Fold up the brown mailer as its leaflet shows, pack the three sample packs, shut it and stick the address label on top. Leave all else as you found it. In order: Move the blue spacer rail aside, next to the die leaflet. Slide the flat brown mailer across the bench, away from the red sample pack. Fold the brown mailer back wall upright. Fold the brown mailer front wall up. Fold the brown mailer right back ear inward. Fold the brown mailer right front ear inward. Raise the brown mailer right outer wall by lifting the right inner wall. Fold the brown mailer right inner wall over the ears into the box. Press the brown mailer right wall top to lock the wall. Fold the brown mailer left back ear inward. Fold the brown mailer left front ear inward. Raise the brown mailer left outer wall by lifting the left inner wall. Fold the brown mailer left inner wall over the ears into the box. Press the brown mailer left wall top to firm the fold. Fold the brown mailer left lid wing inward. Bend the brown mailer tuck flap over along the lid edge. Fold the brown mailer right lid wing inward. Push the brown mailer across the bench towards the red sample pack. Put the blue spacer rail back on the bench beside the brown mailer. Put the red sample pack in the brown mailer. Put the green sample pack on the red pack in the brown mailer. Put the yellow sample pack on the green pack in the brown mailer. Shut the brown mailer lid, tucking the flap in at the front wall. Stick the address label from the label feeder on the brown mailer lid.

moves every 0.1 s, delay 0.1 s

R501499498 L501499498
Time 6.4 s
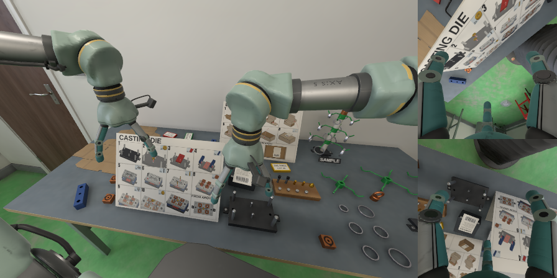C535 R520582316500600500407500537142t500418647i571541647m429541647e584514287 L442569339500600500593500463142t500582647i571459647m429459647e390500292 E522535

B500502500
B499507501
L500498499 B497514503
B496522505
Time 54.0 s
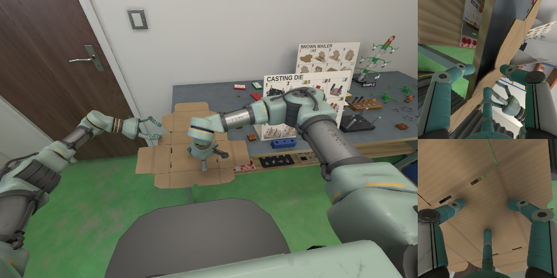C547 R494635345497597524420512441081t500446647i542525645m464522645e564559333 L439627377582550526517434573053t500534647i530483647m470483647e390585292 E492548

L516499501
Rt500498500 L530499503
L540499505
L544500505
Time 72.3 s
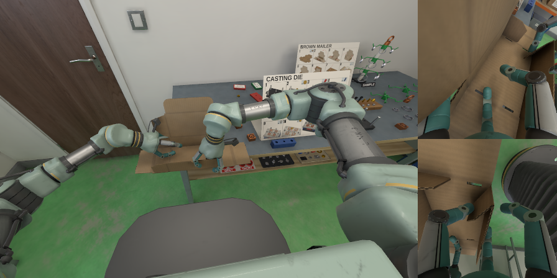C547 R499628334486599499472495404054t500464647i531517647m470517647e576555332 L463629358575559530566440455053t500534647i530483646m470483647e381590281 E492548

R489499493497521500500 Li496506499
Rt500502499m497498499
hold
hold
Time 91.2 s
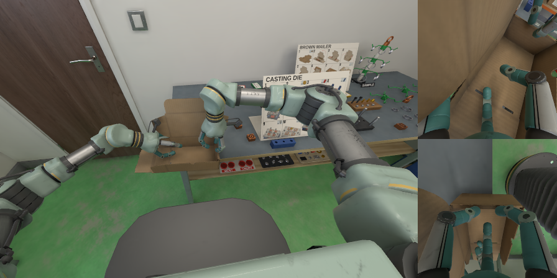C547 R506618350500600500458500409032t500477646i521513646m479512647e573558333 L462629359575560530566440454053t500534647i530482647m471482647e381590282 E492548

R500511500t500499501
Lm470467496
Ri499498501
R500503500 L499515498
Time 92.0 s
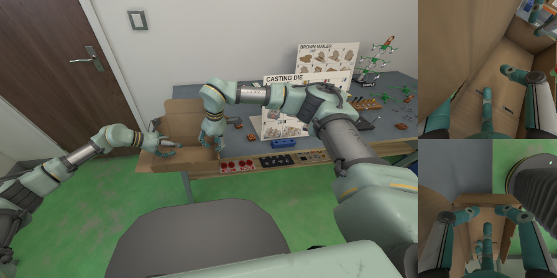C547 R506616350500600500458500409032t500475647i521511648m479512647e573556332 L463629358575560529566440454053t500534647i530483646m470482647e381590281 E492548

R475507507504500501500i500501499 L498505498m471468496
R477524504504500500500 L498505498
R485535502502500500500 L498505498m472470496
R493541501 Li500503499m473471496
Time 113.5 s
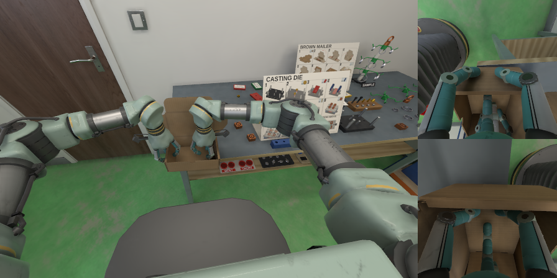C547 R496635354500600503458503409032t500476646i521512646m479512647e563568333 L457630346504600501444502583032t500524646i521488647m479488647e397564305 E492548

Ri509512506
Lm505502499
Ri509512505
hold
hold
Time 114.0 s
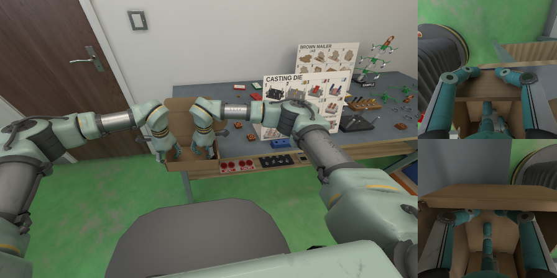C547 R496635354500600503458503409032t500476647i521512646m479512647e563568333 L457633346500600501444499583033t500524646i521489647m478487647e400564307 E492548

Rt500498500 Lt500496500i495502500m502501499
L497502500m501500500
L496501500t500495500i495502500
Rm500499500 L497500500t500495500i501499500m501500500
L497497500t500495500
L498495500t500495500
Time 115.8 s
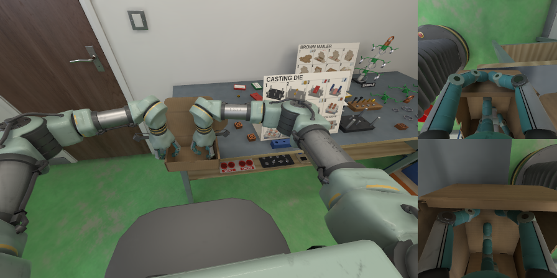C547 R496635354500600503458503409032t500476647i521512646m479512646e563568333 L456630346499600501444499583010t500509644i507498640m480488645e399562307 E492548

Li485506490
Rm500499500 Lt500484490i485506490m522514486
Ri510512506 Lt500483490i485507490m518512489
hold
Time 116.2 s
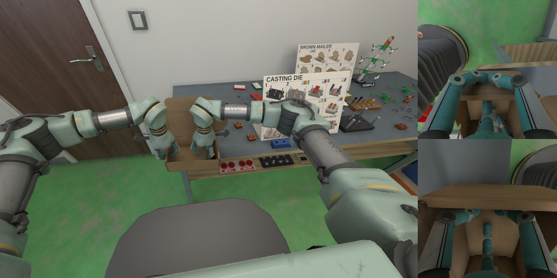C547 R496635354500600503458503409032t500476646i521512646m479512646e563568333 L456630347499600501444499583003t500507643i506499640m487491643e399562307 E492548

L501505499
L501507499t500484491i485507491m517512490
L501509499t500485492i487506492m515512491
Rm500499501 L501511499t500487492i488506493m514511492
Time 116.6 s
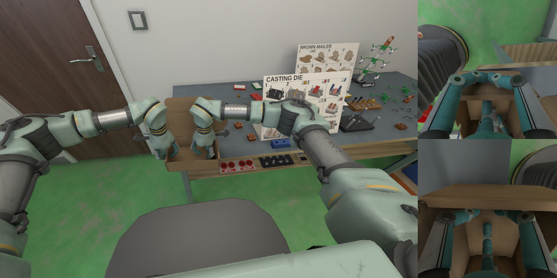C547 R496635354500600503458503409032t500476646i521512646m479512646e563568333 L456630347499600501444499583003t500506643i506498640m486491643e399562307 E492548

L501513499t500488493i490505494m512510493
L501514499t500489494i491504496m510509495
Ri511513506 L501514499t500492496i493503497m511508494
Rt500499500m500499500 Lm511507495
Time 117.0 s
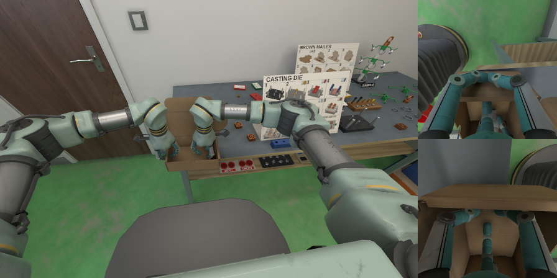C547 R496635354500600503458502409032t500476646i521512646m479512647e563568333 L456631347500600501444499583003t500506643i506498640m486491643e399563307 E492548

Lt500493496i494502497m510506495
Lt500494497i495501498m508505496
Li496501499m508505497
Lt500495497
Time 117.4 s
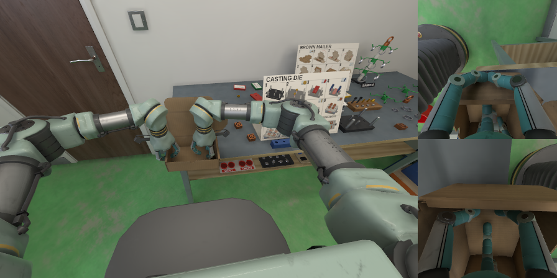C547 R496635354500600503458502409032t500476646i521512646m479512647e563568333 L456632347500600501444499583004t500507643i506498641m486491643e399564307 E492548

Rt500498501 Lt500496498i497501499m506504498
Lt500498499i499501499m502501499
L501505499t500501500i500500499m499500500
L501504499t500502500i502499500m499499500
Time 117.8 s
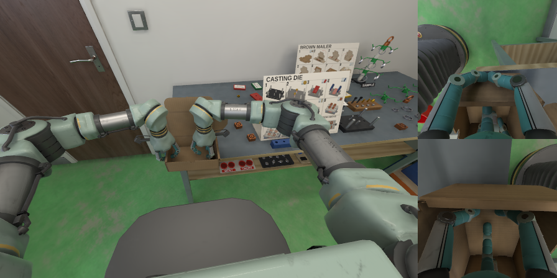C547 R496635354500600503458503409032t500476647i521512646m479512647e563568333 L456633347499600501444499583005t500507644i507498641m485491643e399564307 E492548

Rt500499500 L501499499t500503500i503498501m498498500
L501490499t500504500i504497501m497498500
L501480500t500513501i509493503m492495501
L501472500t500515502i510493504m493496502
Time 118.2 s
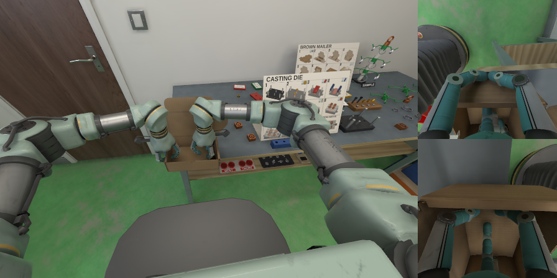C547 R496635354500600503458503409032t500476647i521512646m479512647e563568333 L456633346499600500444499583012t500511644i510496642m483490643e399564307 E492548

L500469500m496498503
L501467500t500504501i505497503m500501502
Ri512513505 L503467500t500499501m503502501
L510475498i501499501
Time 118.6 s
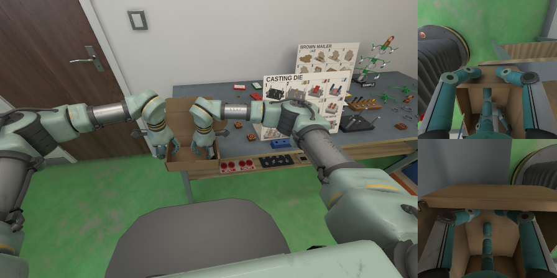C547 R496635354500600503458503409032t500476647i521512646m479512647e563568333 L456623346499600500444499583033t500525646i519490646m477486646e399558307 E492548

L516487496i501499500
L515499497
Rt500499500 L509507498
Rt500499499m500499500 L503511500
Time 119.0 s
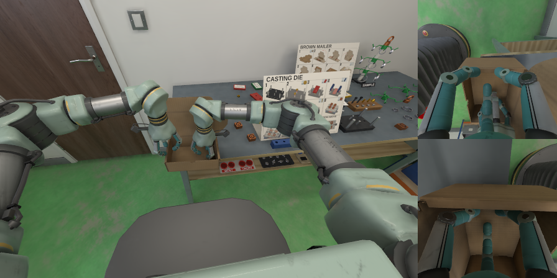C547 R496635354500600503458503409032t500476647i521512646m479512647e563568333 L460617345499600500444499583031t500524647i521488646m479488646e401554309 E492548

Ri512512506 L500511500
L500512500t500501500i500500501
hold
Rt500497501
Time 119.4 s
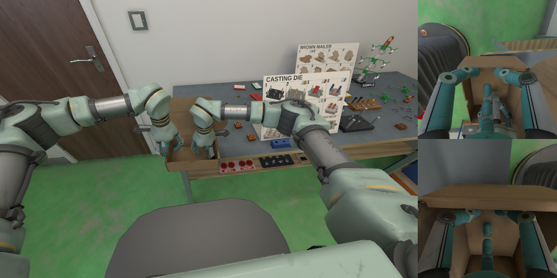C547 R496635354500600503458503409031t500477646i521512646m479512646e563568333 L461618345499600501444499583031t500523646i521488646m479488646e401555309 E492548

R502516500i512513506 Lt500501501
Rt500497501m500500501 Lt500498500i498501500m504502499
Lt500494498i492504497m509505496
L499502500t500496498i494503498m506504497
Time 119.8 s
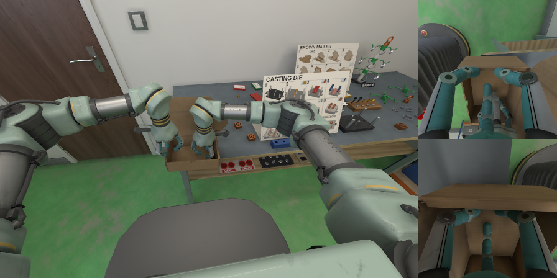C547 R496635354500600503458503409032t500476646i521512646m479511646e563568334 L461618346499600501444499583030t500523646i521488645m481489646e402555310 E492548

Rm500501501 L500487499t500503500i502499500m497499500
L489474498498500494500t500511502i512493503m487492503
R502515499 L468465501496500483500t500514502i514492503m485491503
Rt500497501 L449467502493500472500
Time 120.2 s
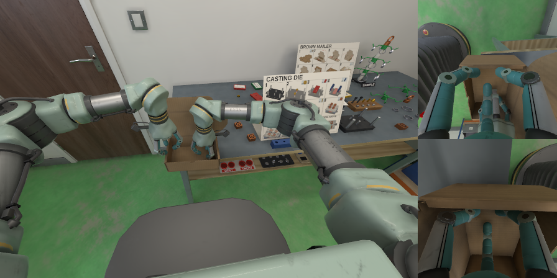C547 R496635354500600503458503409032t500476646i521512646m480512647e563568333 L459614345502600500444501583037t500528646i523487646m478487646e400553308 E492548

L441469506492501465500
Rm499501501 L449470513491501461500
L462469523490501458500
L475471529490500458500
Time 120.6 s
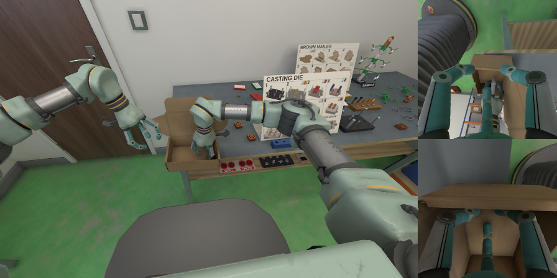C547 R497635354500600503458503409032t500475647i521512646m480512647e564568333 L443603347540591490451531581053t500535646i530483647m471483647e383555295 E492548

Ri512513507 L483473531491500460500m499500500
Rt500499500 L487476529492500463500
L492479525494500469500
R502515500i512513506 L497483522495500475500
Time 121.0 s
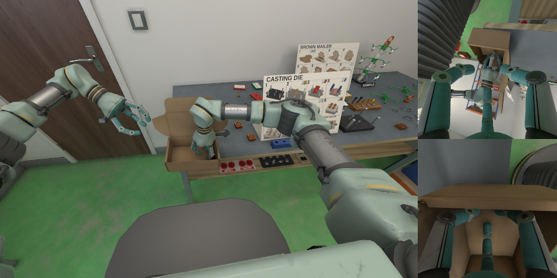C547 R496635354500600503458503409032t500476647i521512647m479512647e564568333 L437593357576562481472558576053t500535646i530482647m470483647e386559297 E492548

L502486520496500479500
Rm498502500 L511488520497500483500
L530491521
Rt500498500 L546494520
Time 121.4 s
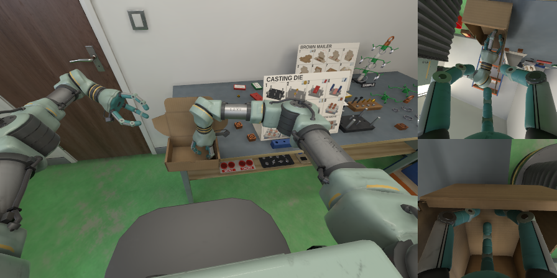C547 R497635354500600503458502409032t500476647i521512647m479512647e564568333 L439588363589540478488567573053t500535646i530482647m470483647e398560306 E492548

Rm499501500 L555499515
L552502509502500499500
Rt500498500 L541503505507502498500
Ri513514506 L529502503513504497500m497499501
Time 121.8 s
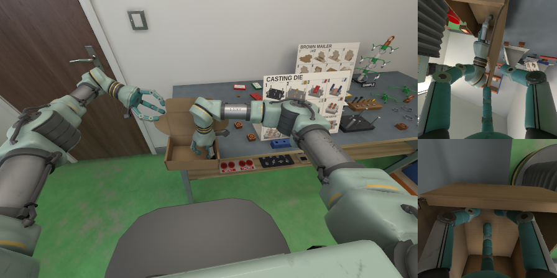C547 R496635354500600503458503409032t500476647i520511646m478513646e563568333 L455587368590538478490566574051t500535646i530482647m473484645e407561311 E492548

Ri514515506m500500501 L520502502520506496500m494498502
Ri514517506 L515502501524507496500m492495504
L511501501527506496500m490494505
Ri513519506 L509501501528505497500m489492505
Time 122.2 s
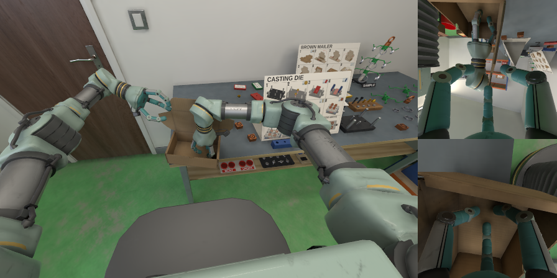C547 R497635354500600503458503409030t500476647i521509646m480510646e564568333 L460588369591538482497549587048t500535646i530482647m476488643e407564310 E492548

R502515497i513520506m499503502 L509500503529501497500m488490506
L509498504530498498500m487488506
Ri513521506m499504502 L508498504530495500500m486487506
Ri513522505 L507498503529494501500m486486505
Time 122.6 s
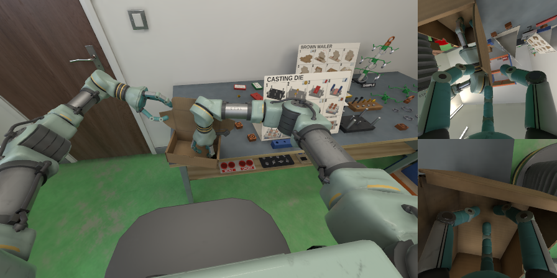C547 R497634354500600504458503409030t500476647i521509646m480510646e565568333 L461587371592538494499518598050t500535646i530482647m474487645e400568306 E492548

Rt500499500m498505502 L507499503529493502500m485487505
R503516496i512523505 L507502503529494503500m485487504
Rm498506503 L507508503529494505500m485487504
Rm497507503 L508515504524494505500m486486503
